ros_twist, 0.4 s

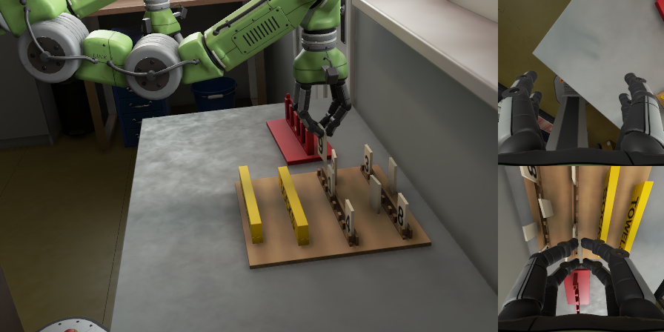R 390 -581 965, 0 0 -100, -74 67 0, 0, tips 19 -10 146, 18 7 146, -18 7 146, -18 -7 146. L 483 -77 973, 0 0 -100, 0 -100 0, 126, tips 18 74 147, 18 -74 147, -18 -74 147, -18 74 147. Base. Camera -406 -1087 1389, 67 58 -47, 62 -78 -8

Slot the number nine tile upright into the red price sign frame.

right_twist: {linear: {x: 0.163, y: 0.152, z: 0.009}, angular: {x: 0.00, y: 0.00, z: 0.00}}
right_gripper: {position: 0.000}
right_thumb: {thumb_x: 0.000, thumb_y: -0.008, thumb_z: 0.003}
right_index: {index_x: 0.000, index_y: 0.008, index_z: 0.006}
right_middle: {middle_x: 0.000, middle_y: 0.008, middle_z: 0.005}
right_ring: {ring_x: 0.000, ring_y: -0.008, ring_z: 0.005}
left_twist: {linear: {x: 0.001, y: -0.001, z: 0.000}, angular: {x: 0.00, y: 0.00, z: 0.00}}
left_gripper: {position: 0.126}
left_thumb: {thumb_x: 0.000, thumb_y: 0.000, thumb_z: 0.000}
left_index: {index_x: 0.000, index_y: 0.000, index_z: 0.000}
left_middle: {middle_x: 0.000, middle_y: 0.000, middle_z: 0.000}
left_ring: {ring_x: 0.000, ring_y: 0.000, ring_z: 0.000}
cmd_vel: {linear: {x: 0.000, y: 0.000}, angular: {z: 0.000}}
